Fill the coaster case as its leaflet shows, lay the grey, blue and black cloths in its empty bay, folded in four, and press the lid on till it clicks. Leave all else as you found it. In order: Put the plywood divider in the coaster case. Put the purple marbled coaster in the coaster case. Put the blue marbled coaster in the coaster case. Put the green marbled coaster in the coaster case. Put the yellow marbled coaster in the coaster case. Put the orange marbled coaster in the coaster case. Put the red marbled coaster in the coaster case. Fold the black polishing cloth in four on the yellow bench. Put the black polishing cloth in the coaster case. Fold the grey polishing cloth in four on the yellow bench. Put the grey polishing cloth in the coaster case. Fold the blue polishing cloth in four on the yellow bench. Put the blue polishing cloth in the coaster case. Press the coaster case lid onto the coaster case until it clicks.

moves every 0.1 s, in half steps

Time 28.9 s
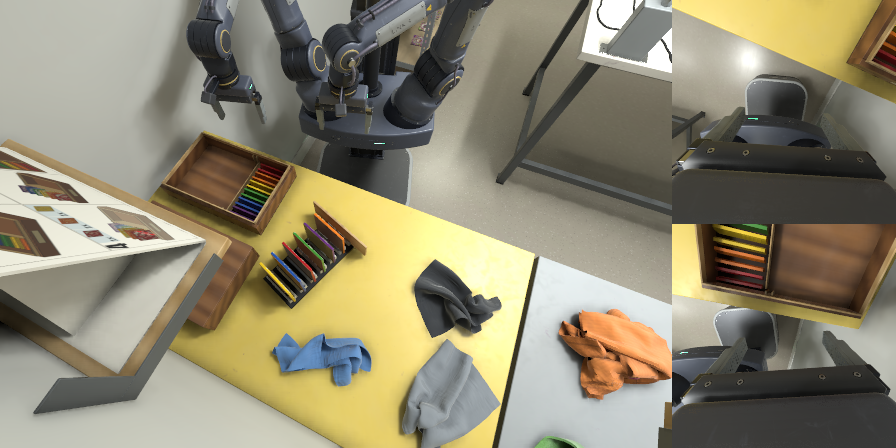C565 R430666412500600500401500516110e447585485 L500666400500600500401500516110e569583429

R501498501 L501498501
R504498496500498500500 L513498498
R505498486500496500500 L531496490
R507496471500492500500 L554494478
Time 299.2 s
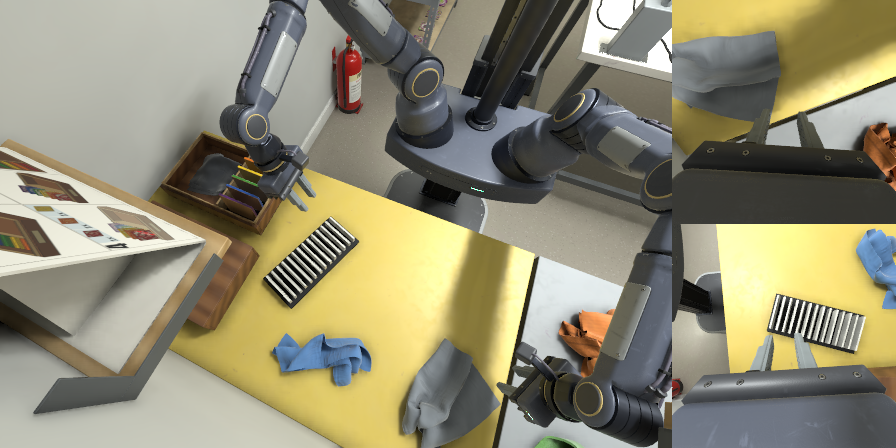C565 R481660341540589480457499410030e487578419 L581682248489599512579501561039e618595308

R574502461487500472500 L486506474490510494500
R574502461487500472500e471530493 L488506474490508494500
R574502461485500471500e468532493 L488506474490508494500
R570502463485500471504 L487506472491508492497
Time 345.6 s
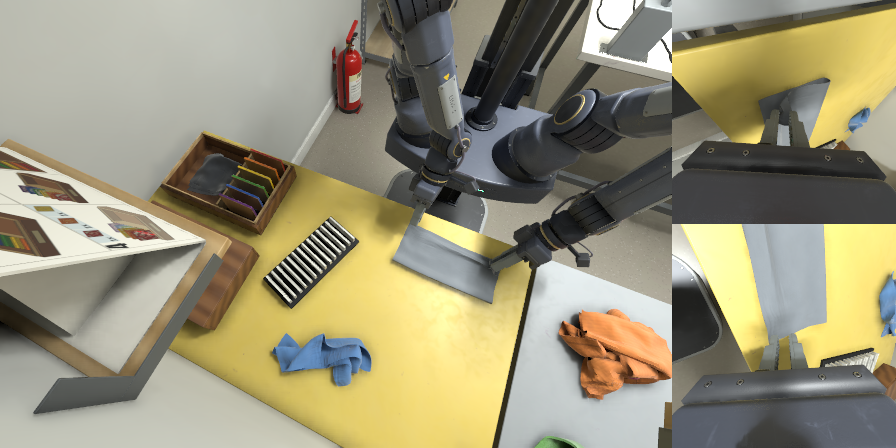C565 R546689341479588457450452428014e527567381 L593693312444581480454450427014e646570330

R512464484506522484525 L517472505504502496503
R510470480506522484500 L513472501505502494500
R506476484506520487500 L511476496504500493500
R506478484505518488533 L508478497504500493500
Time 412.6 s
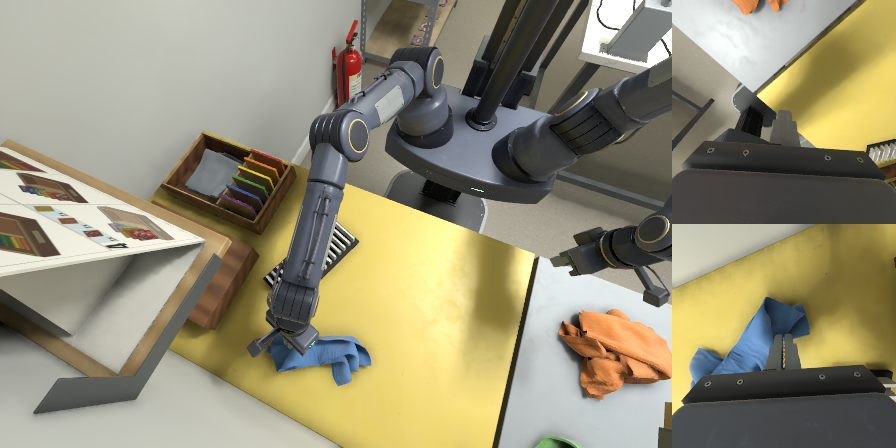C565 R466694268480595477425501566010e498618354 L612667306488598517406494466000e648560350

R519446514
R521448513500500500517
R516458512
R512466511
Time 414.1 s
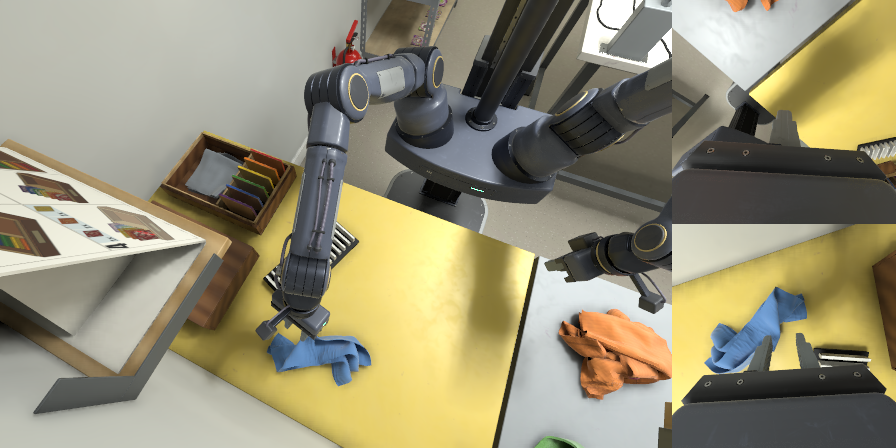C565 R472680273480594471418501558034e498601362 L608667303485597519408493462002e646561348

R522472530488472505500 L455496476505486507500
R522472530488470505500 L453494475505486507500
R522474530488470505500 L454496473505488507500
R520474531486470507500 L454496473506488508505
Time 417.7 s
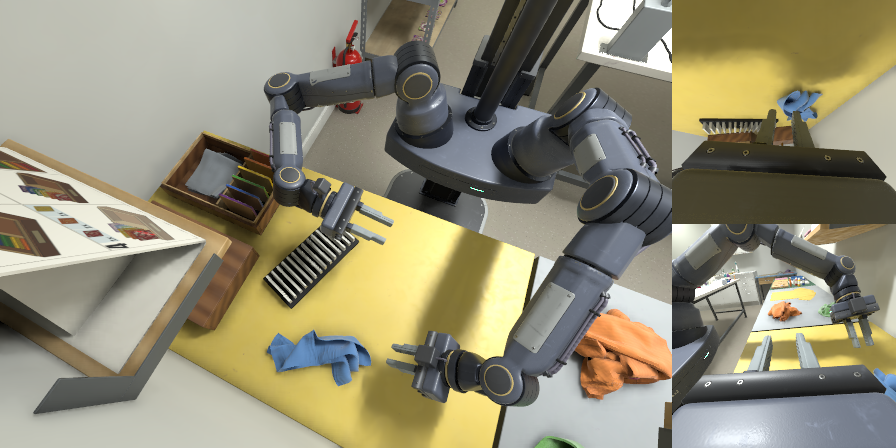C565 R523652318590513458457501410034e462653420 L523682260432571519457483411022e604605307

L488504495
L497500500
R503498500 L501498501499500501500
hold
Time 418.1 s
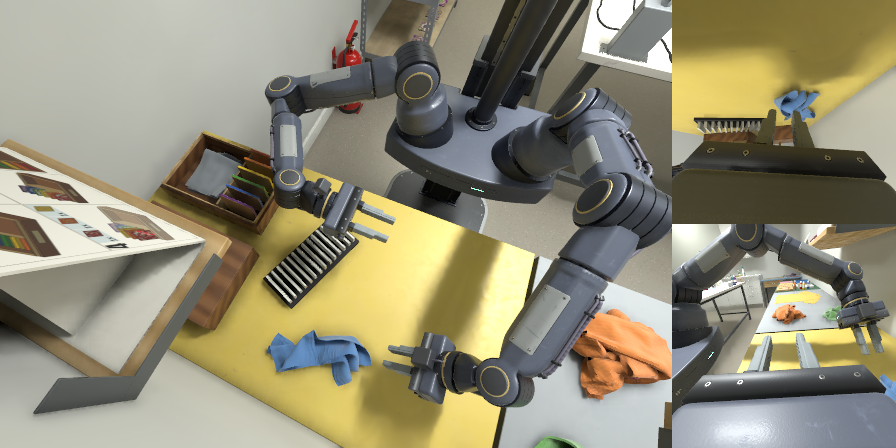C565 R524652319591511461460500408034e462655420 L521682260431570519458483411022e603607307

L503498500
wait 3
R503498503
hold
L504498501
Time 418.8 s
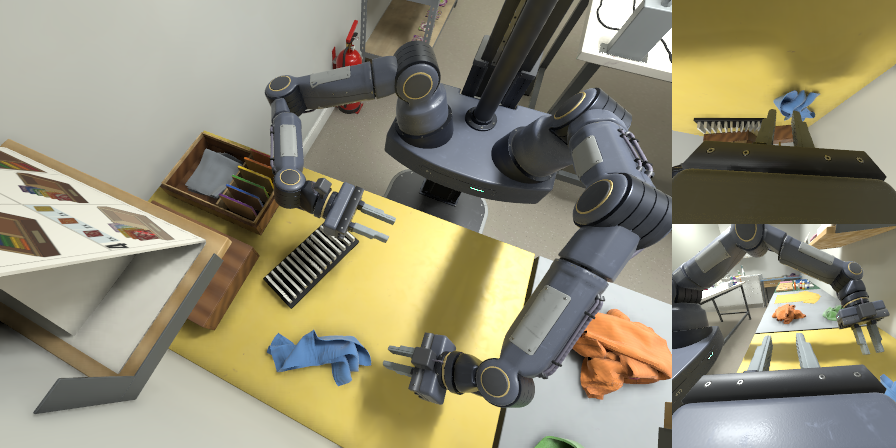C565 R524652319591511461460500408034e462655420 L521682259431570519459483411022e603607307

L506498500
hold
hold
hold
L496502504
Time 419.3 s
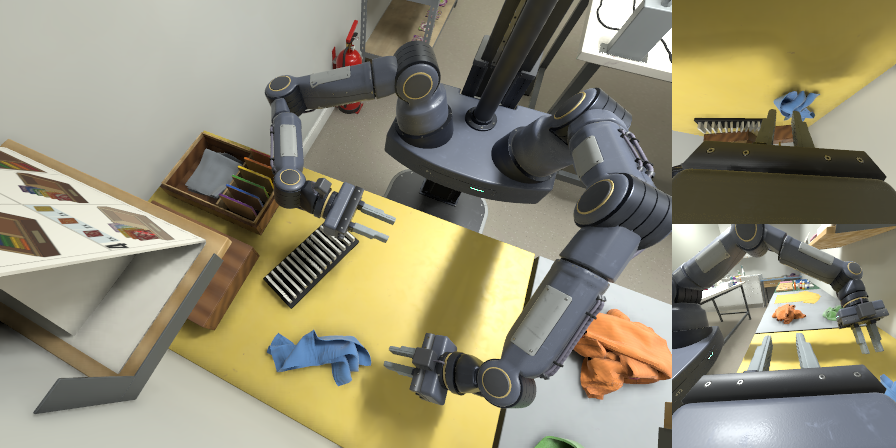C565 R524652319591511461460500408034e462655420 L522682259431570519459483411022e603607306

L490508505500502503500
L484516510503504505500
L481522510505506507500
L478524513505506507500
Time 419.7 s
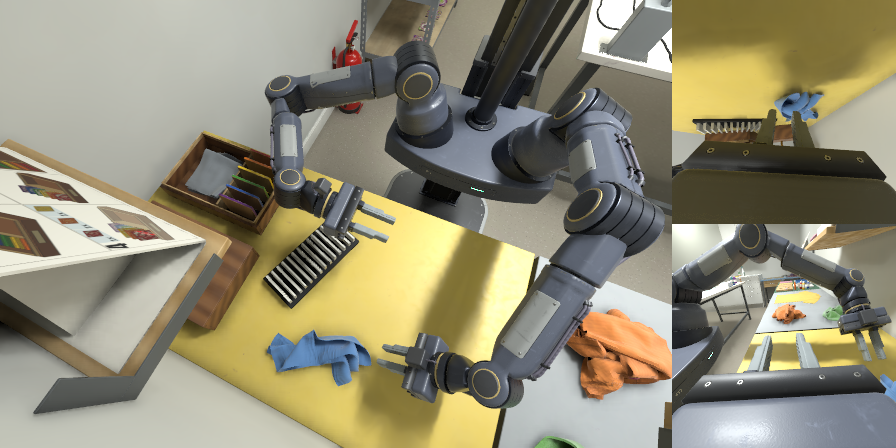C565 R524652319591511461460500408034e462655420 L519685260429567522457483411022e602612305

L477524514502506507500
L478524513500504506500
L478522510502502504500
L478522510
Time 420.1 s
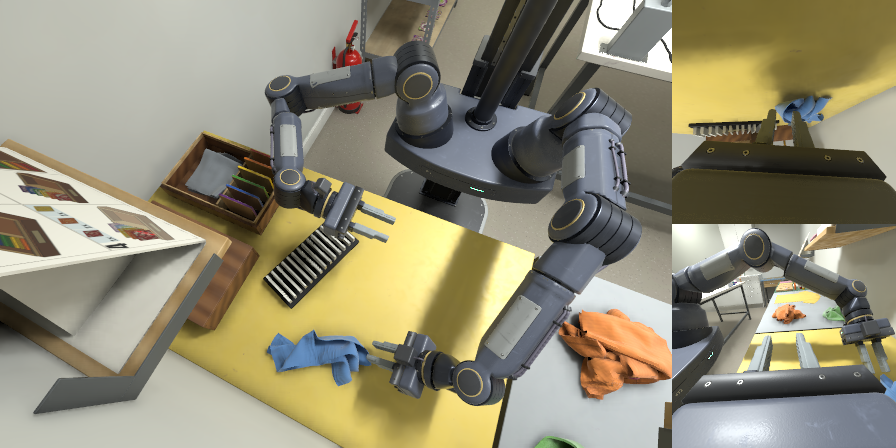C565 R524652319591511461460500408034e462655420 L513691263427564525455483413022e599618304

L477524511
L482518508
L486514507
hold
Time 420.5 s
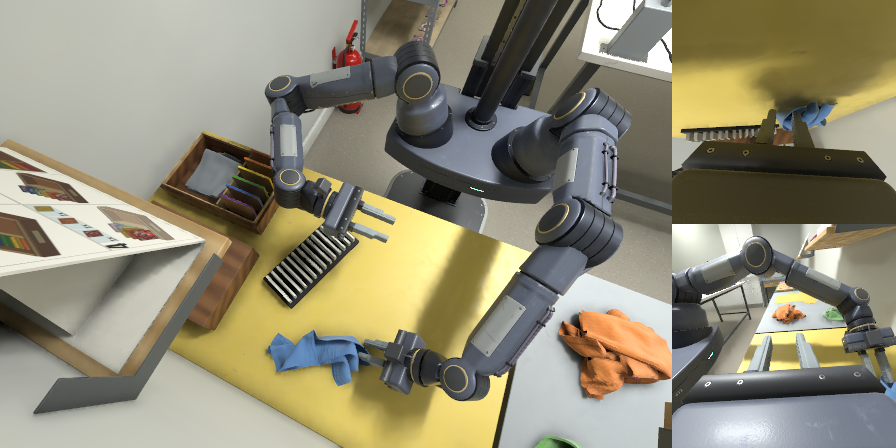C565 R524652319591511461460500408034e462655420 L509695264427564525455483413022e596623305

hold
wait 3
L503498503500500500478
hold
L501498501
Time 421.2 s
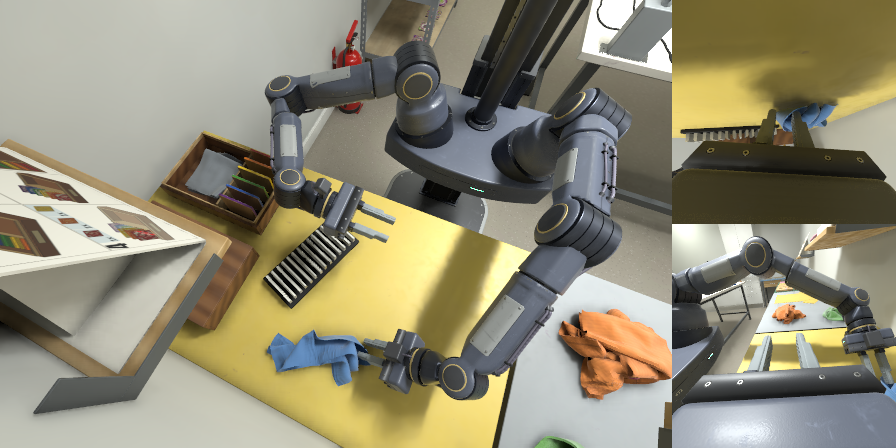C565 R524652319591511461460500408034e462655420 L509695264427564525455483412022e596623305

hold
hold
hold
hold
hold
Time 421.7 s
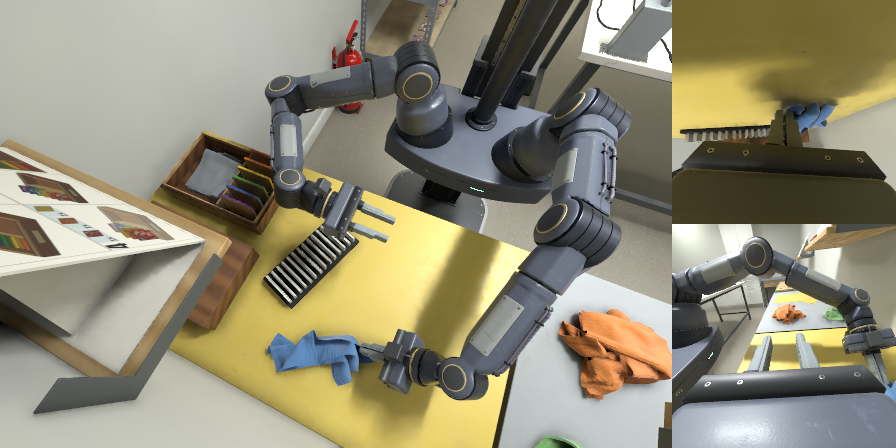C565 R524652319591511461460500408034e462655420 L509695264427564525455483412002e596623305

L507486501496500496500
L514470502492500491500
L519452503490500484500
L524442503489500477500
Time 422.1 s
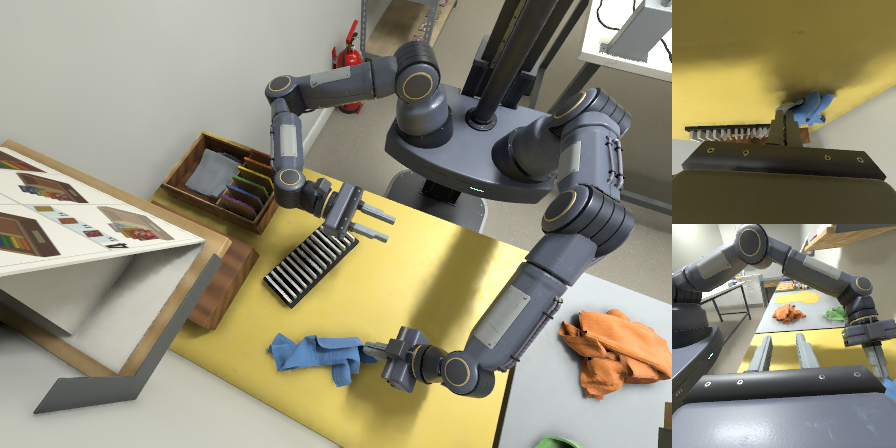C565 R524652319591511461460500408034e462655420 L511690264432569522454482413002e596616307

L526436507487500475500
L529436510487500475500
L531436514487500478500
L531438517487502478500
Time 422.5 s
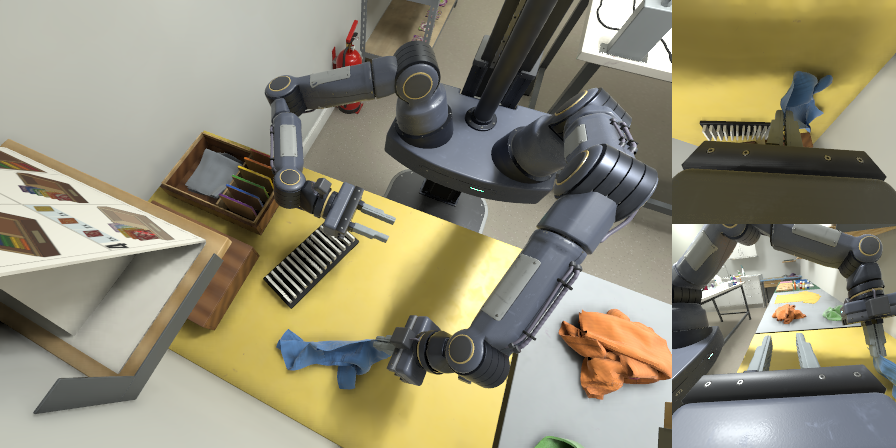C565 R524652319591511461460500408034e462655420 L517676266446583514451482415002e594601315

L531440519489502477500
L531438519489502477500
L532436521489502477500
L531438519489502479500
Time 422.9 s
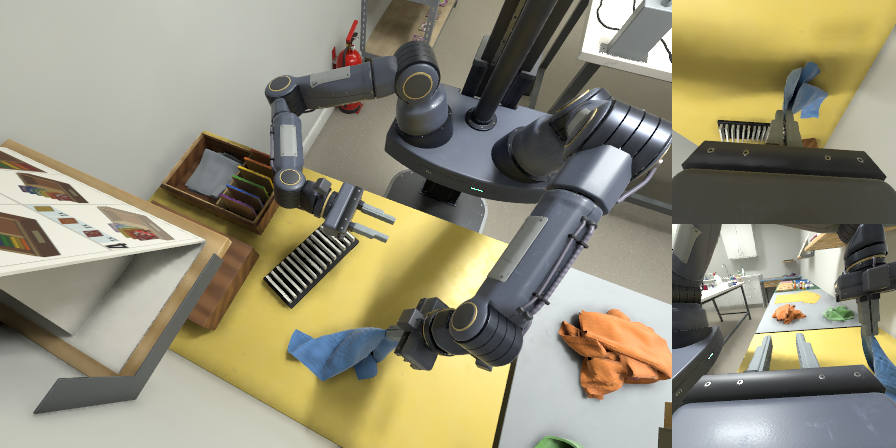C565 R524652319591511461460500408034e462655420 L523663270460591507447484417002e593590324

L532438518489502479500
L534438519489502477500e490470545
L532440521489502477500e488474543
L534440522489504479500e494474540
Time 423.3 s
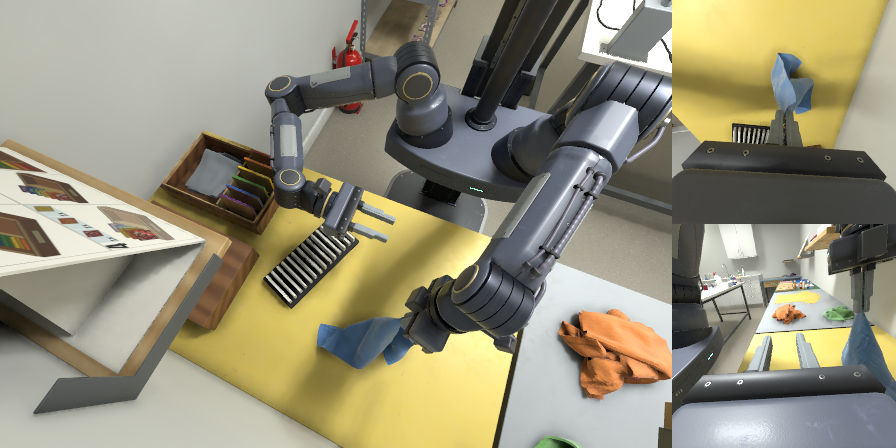C565 R524652319591511461460500408034e462655420 L529651274475597500443486419002e592582333

L538442523489504479500e502470537
L543444527492506479500e505470537
L541446529492506479500e506474535
L543448530492506479500e508476536
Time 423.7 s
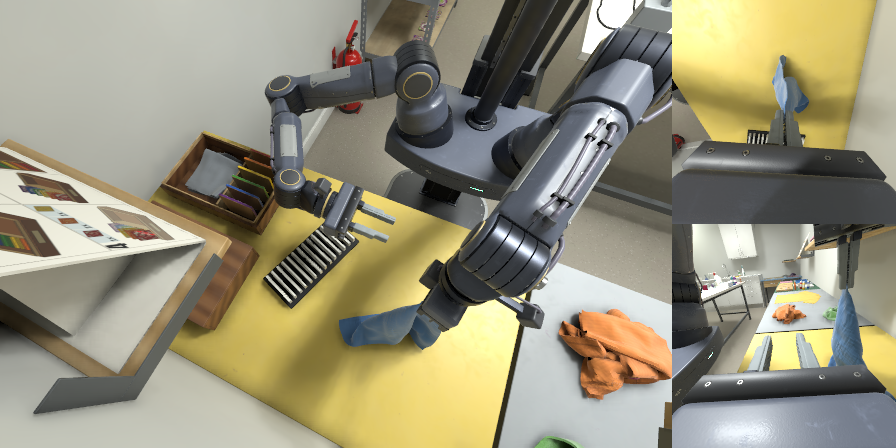C565 R524652319591511461460500408034e462655420 L537640279489599494438489422002e594575341

L544446528490504481500
L544446528492504482500
L544444528492506479500
L543444530492506479500
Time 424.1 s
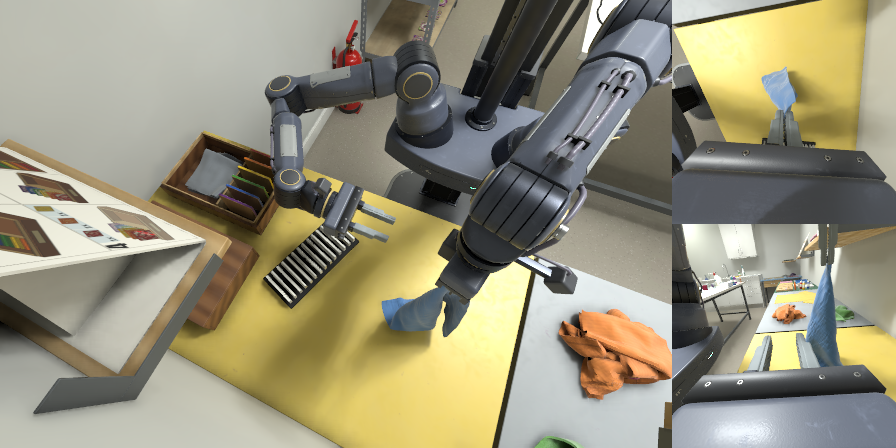C565 R524652319591511461460500408034e462655420 L545629285503599488434493425002e597570349

L541444529490506481500
L543444530490504481500
L544448531490504481500
L543452536490506484500
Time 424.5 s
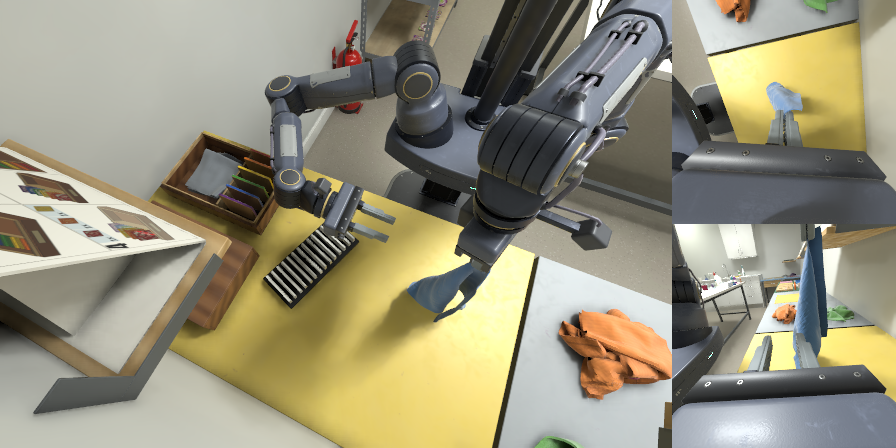C565 R524652319591511461460500408034e462655420 L552619290514597482432496427002e600566357

L545452537489506485500
L545452537489506485500
L545452537489506485500
L542454537489506485500
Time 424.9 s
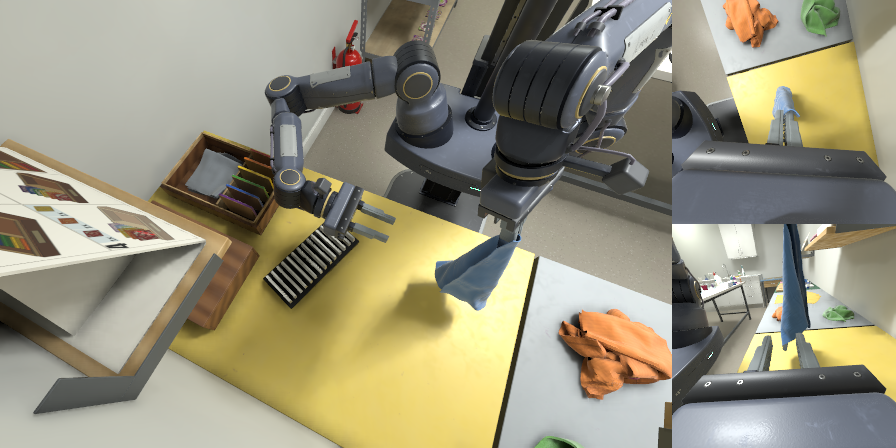C565 R524652319591511461460500408034e462655419 L562608299524593473428498431002e607561365

L534462530492504488500
L527472521495502490500
L516486512
hold
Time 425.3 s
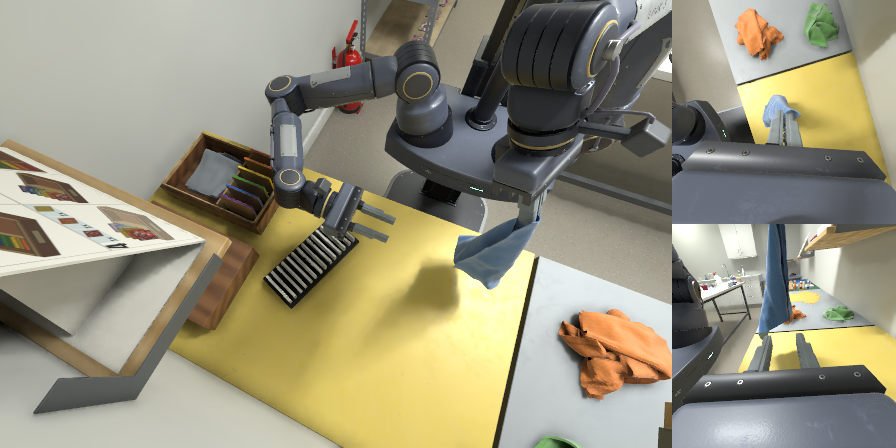C565 R524652319591511461460500408034e462655419 L566604302528591469427500432002e611559369

hold
hold
hold
hold
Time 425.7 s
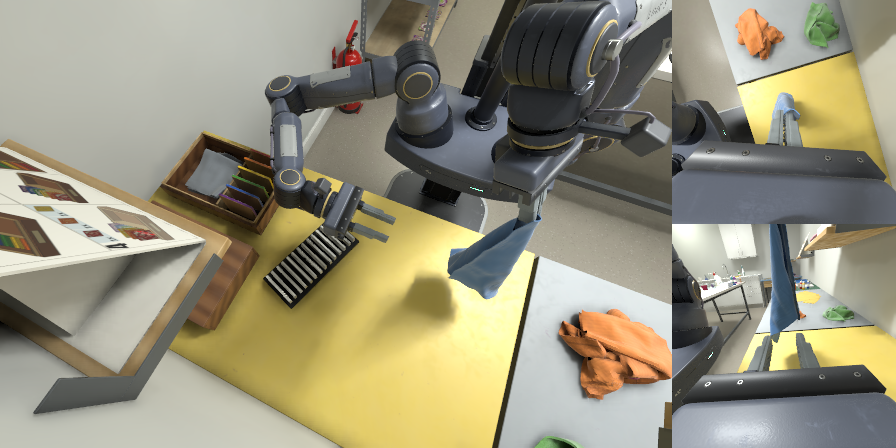C565 R524652319591511461460500408034e462655419 L566604303528591469427500432002e611559369

hold
hold
hold
hold
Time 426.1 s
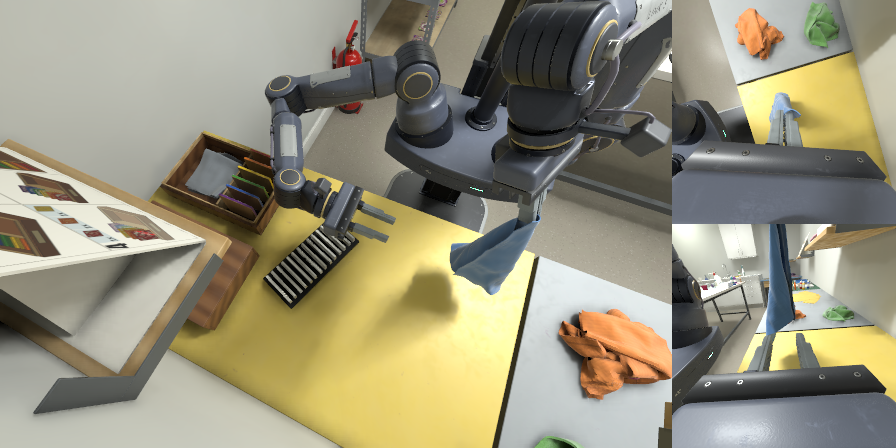C565 R524652319591511461460500408034e462655419 L566604303528591469427500432002e611559369

hold
hold
hold
hold
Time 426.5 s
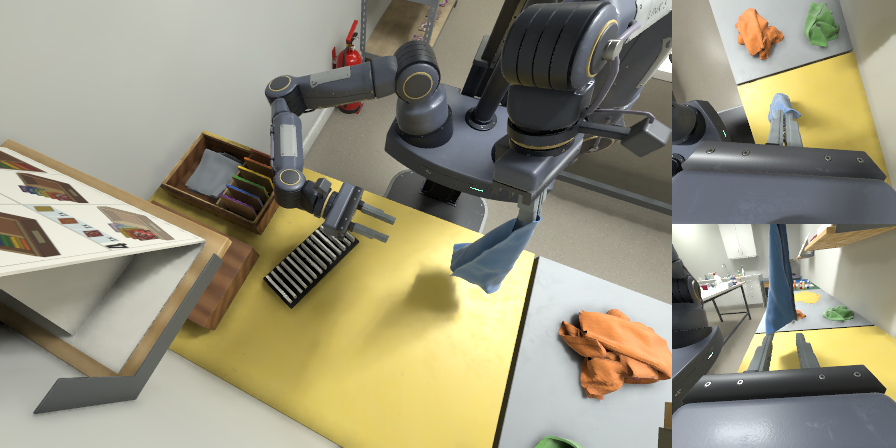C565 R524652319591511461460500408034e462655419 L566604303528591469427500432002e611559369

hold
hold
hold
hold
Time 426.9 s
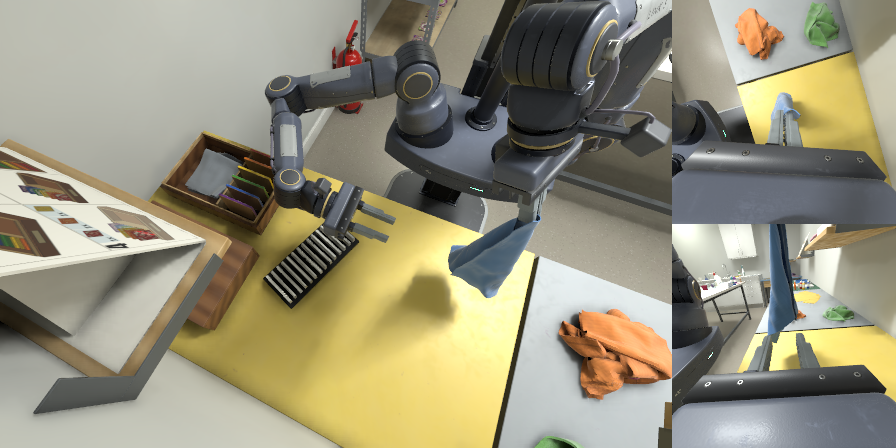C565 R524652319591511461460500408034e462655419 L566604303528591469427500432002e611559369

hold
hold
hold
hold
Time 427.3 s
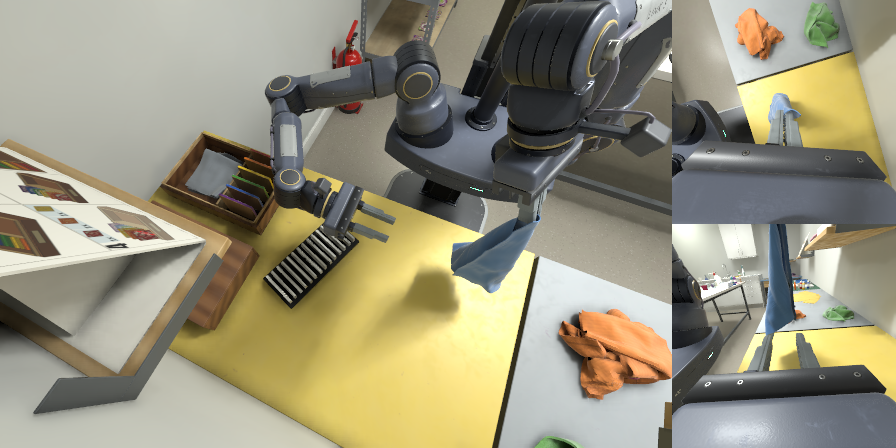C565 R524652319591511461460500408034e462655419 L566604303528591469427500432002e611559369

hold
hold
hold
hold
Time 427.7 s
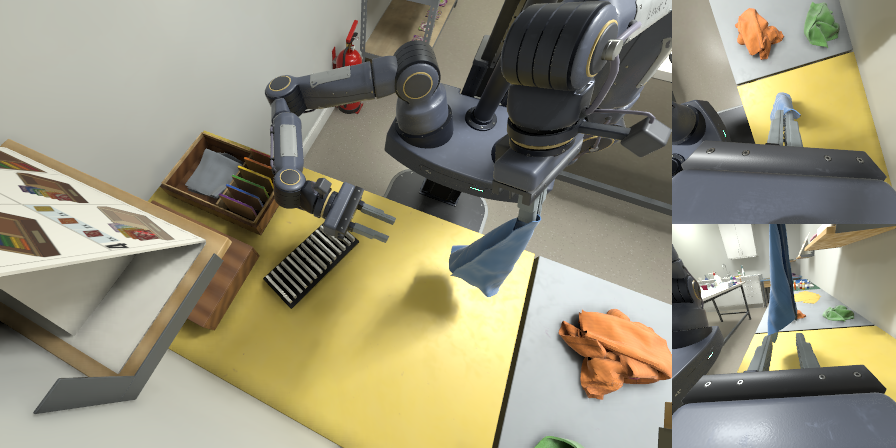C565 R524652319591511461460500408034e462655419 L566604303528591469427500432002e611559369

hold
hold
hold
hold
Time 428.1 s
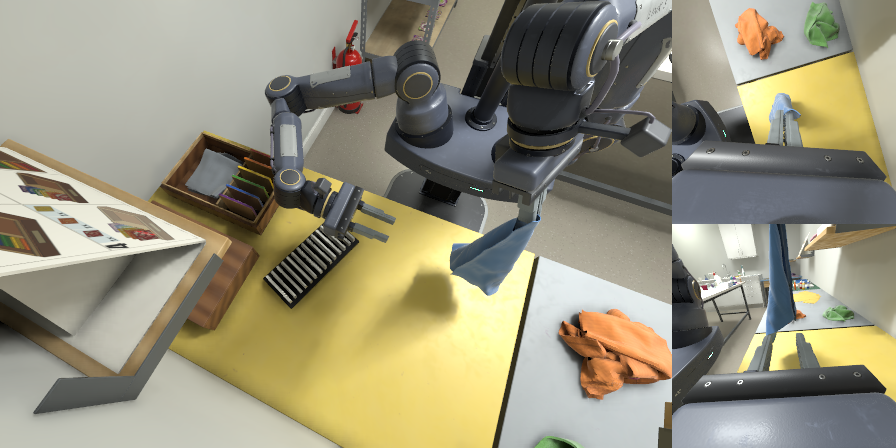C565 R524652319591511461460500408034e462655419 L566604303528591469427500432002e611559369

hold
hold
hold
L503498500494504498500
L503498497491506495500
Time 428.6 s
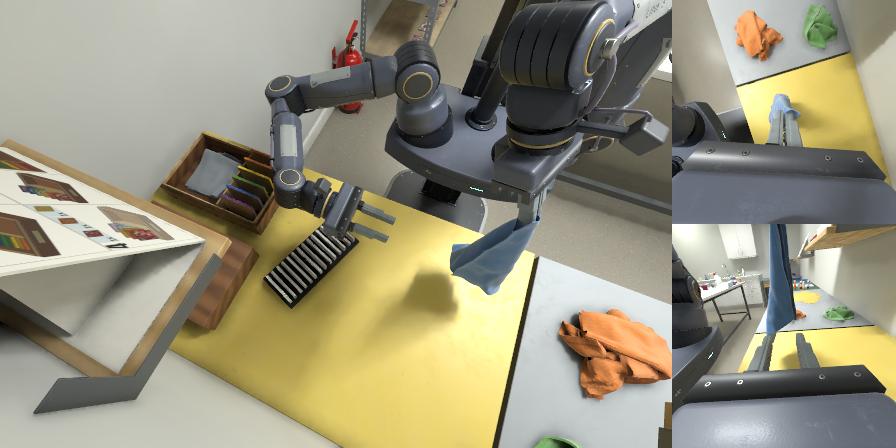C565 R524652319591511461460500408034e462655419 L566604302529590467426499433002e611559370

L504498496487510491500
L502500494484512488500
L501500493479514487500
L501500493479514487500
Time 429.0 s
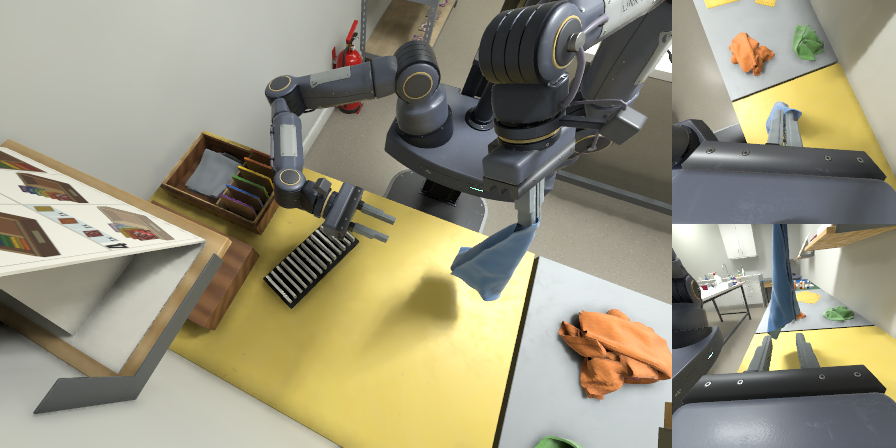C565 R524652319591511461460500408034e462655419 L566604301532584456421498439002e611559373

L501498493479514487500
L502498494479514487500
L502498494481514488500
L501498493481514488500
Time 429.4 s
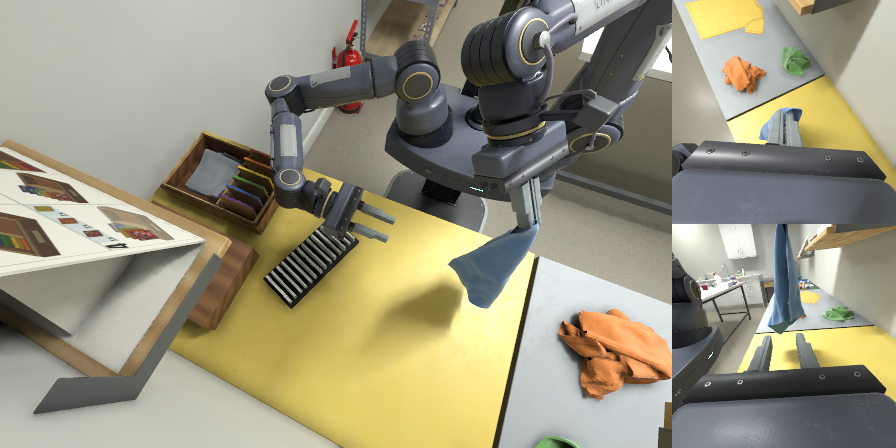C565 R524652319591511461460500408034e462655419 L566604300535573441415498447002e611559377

L501496493481514488500
L500498494479514487500
L501498496479514487500
L500498494481514488500
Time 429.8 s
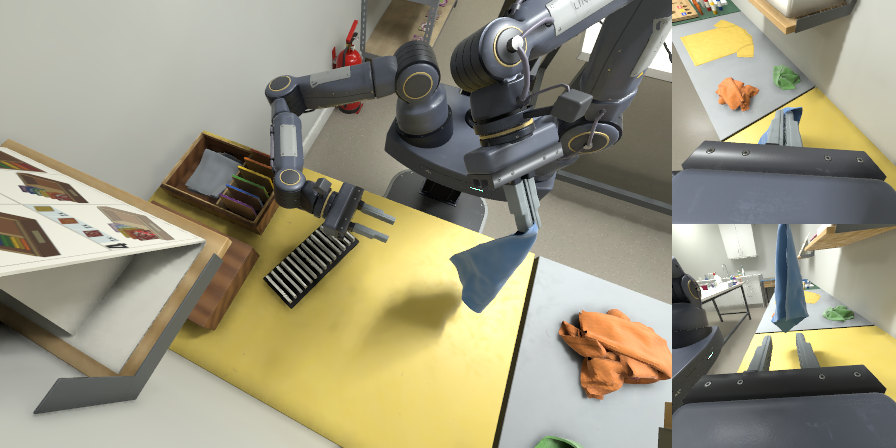C565 R524652319591511461460500408034e462655419 L565603298534559427410499457002e612559381

L501498496484512491500
L500498497488508492500
hold
L501498501499502499500
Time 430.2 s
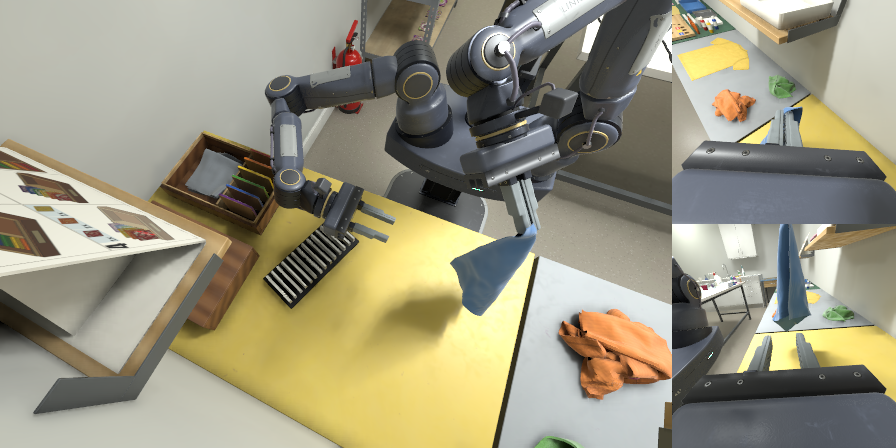C565 R524652319591511461460500408034e462655419 L565603297533553422408500461002e611559383

hold
hold
hold
hold
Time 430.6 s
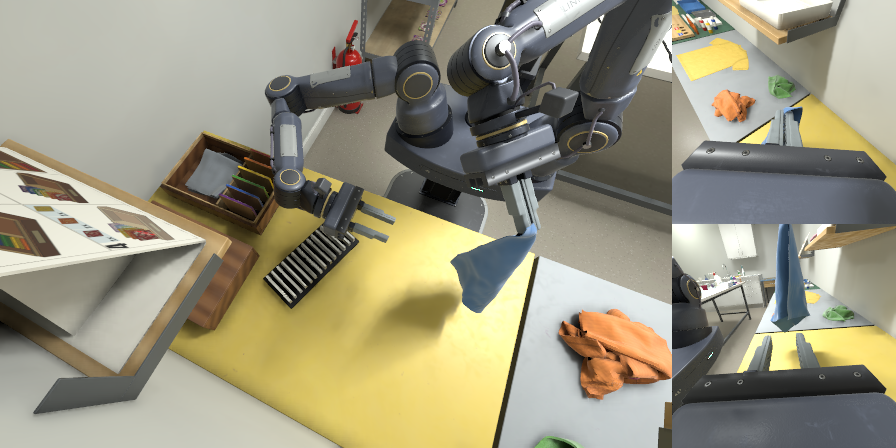C565 R524652319591511461460500408034e462655419 L565603297533553421408500462002e612559383

hold
hold
hold
hold
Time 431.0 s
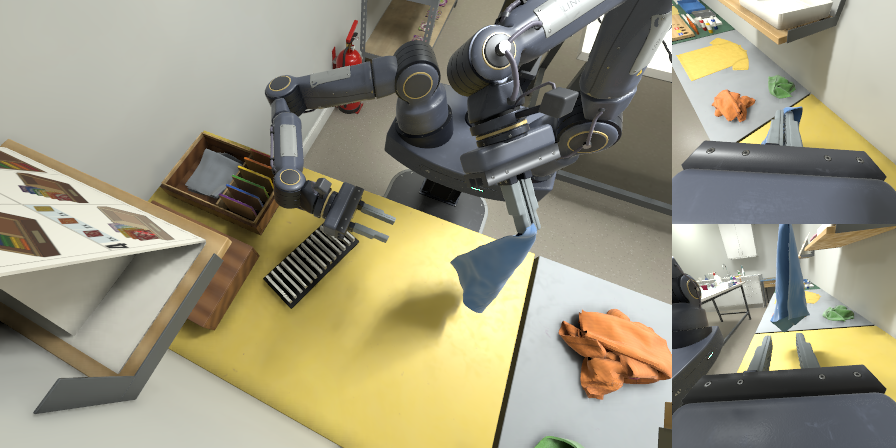C565 R524652319591511461460500408034e462655419 L565603297533553422408500462002e612559383

hold
hold
hold
hold
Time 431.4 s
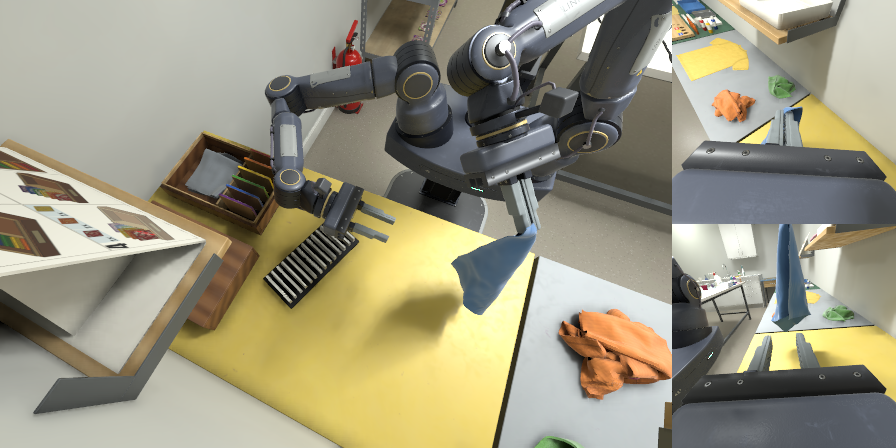C565 R524652319591511461460500408034e462655419 L565603297533553422408500462002e612559383

hold
hold
hold
hold
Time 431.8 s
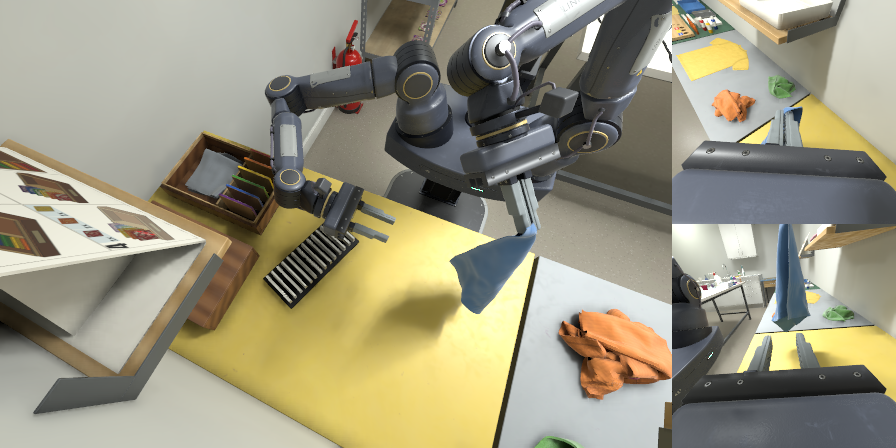C565 R524652319591511461460500408034e462655419 L565603297533553422408500462002e612559383

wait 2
R511498496497502497500 L504496501
R521496492497504495497 L504492501
R532494488494508492500 L503486500
R539492486494510489500 L503482500
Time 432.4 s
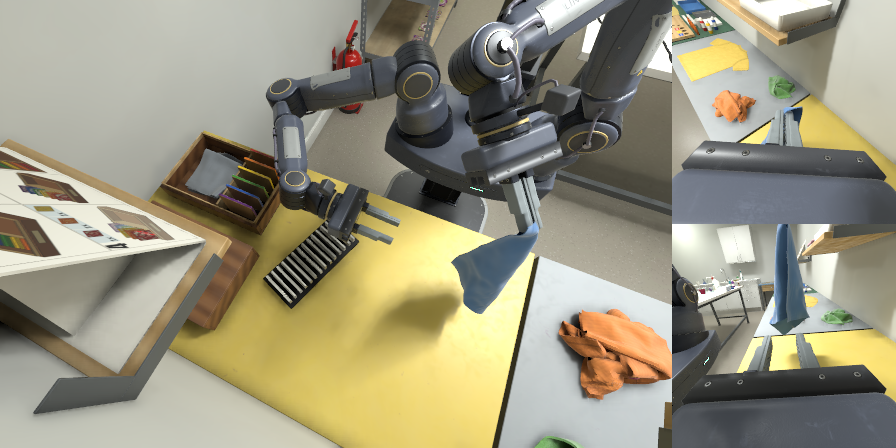C565 R527651318590507458458500409034e463657419 L565602297533553422408500462002e612558383

R541492483492512488500 L504480501
R541492483491512486500 L503480503
R541494483491510486500 L501480501
R541494483492510488496 L503482500
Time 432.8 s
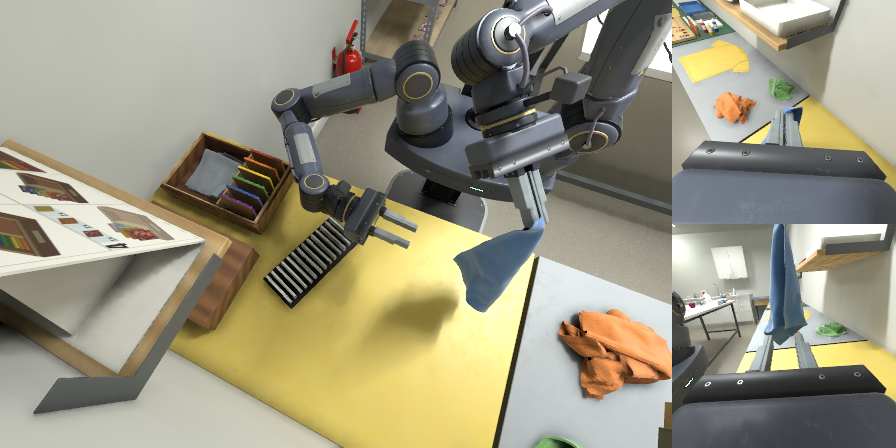C565 R534650315587497451451499413031e465665417 L565598297533553422408500462002e613558383

R541494483493512486500 L503480500
R541492483492512488500 L504480501
R541492483491512486500 L503480503
R540492485492510488500 L504482501
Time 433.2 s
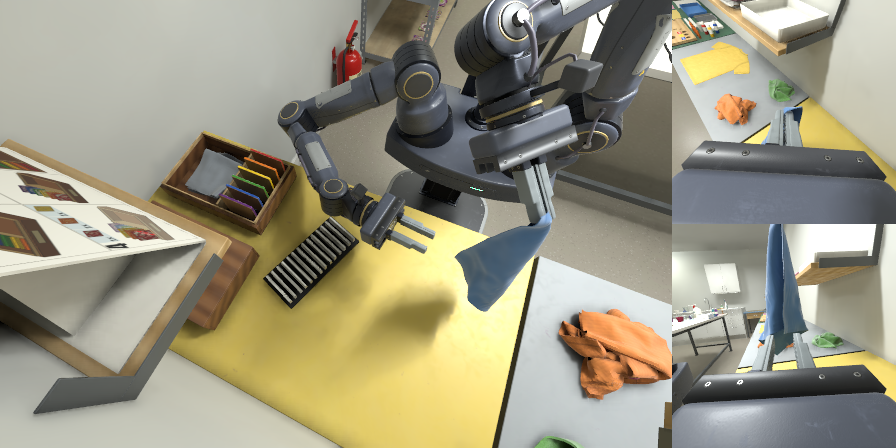C565 R542649311582486445444499417027e468674414 L565595297533553422408500462002e613558383

R532494488494508489500 L503484500
R526496491495506493497 L503488500
R515498495498504496500
R507498498499502499500 L503496503
